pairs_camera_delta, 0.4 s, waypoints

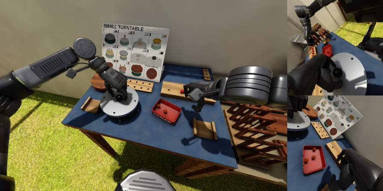R 193 30 446, 1 65 76, -20 -75 63, 29, tips 16 17 107, 16 77 107, 6 44 74, -10 40 66, -22 39 60. L -114 5 489, 1 65 76, -92 -29 26, 31, tips 16 -15 124, 15 -78 126, 6 -43 70, -10 -41 62, -21 -39 56. Base. Head 6 40. Camera 464, -2 -65 -76

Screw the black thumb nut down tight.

R: position x=+0 y=+0 z=+0 rotation rx=+0.0 ry=-0.1 rz=+0.0 grip=+1 thumb thumb_x=+0 thumb_y=-1 thumb_z=+0 index index_x=+0 index_y=+0 index_z=+0 middle middle_x=+0 middle_y=+0 middle_z=+0 ring ring_x=+0 ring_y=+0 ring_z=+0 little little_x=+0 little_y=+0 little_z=+0 | L: position x=-2 y=-7 z=-6 rotation rx=-0.1 ry=-0.3 rz=-0.4 grip=-2 thumb thumb_x=+0 thumb_y=-1 thumb_z=+0 index index_x=+1 index_y=+1 index_z=+0 middle middle_x=+0 middle_y=-1 middle_z=+3 ring ring_x=+0 ring_y=+0 ring_z=+3 little little_x=+1 little_y=+0 little_z=+3 | base forward=+0 left=+0 turn_left=+0.0
